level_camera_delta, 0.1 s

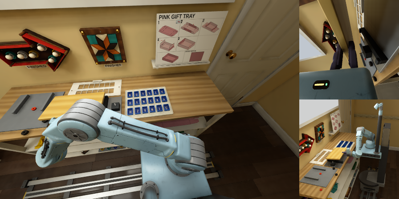R -446 508 259, -13 12 98, 1 99 -12, 15. Base. Camera 613, 0 80 60, 100 0 0

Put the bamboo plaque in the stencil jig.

R499500500502500500485 B501478500
